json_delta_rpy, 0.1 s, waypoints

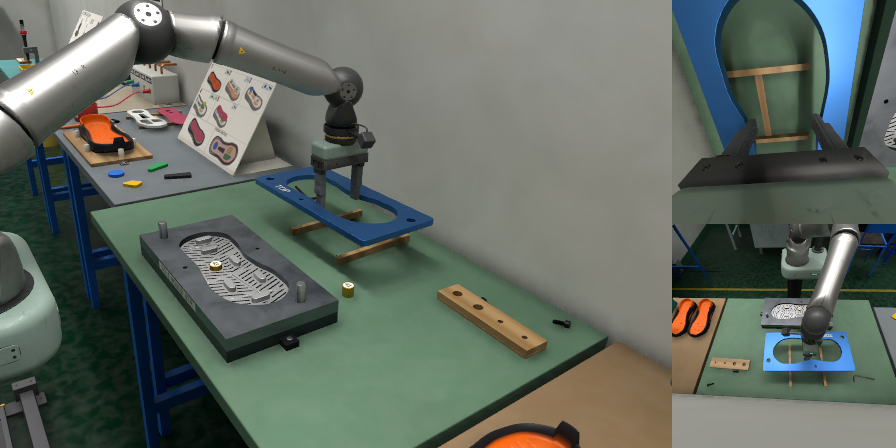R 695 21 110, 0 0 -100, -100 -2 0, 78. Base. Camera 47 -823 538, 55 72 -42, 80 -59 4

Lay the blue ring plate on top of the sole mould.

{"arm": {"position": {"x": -27.2, "y": -4.0, "z": 5.5}, "rotation": {"roll": 0.2, "pitch": -0.2, "yaw": 0.1}, "grip": 0.75}, "base": {"forward": 0.0, "left": 0.6, "turn_left": 0.0}}
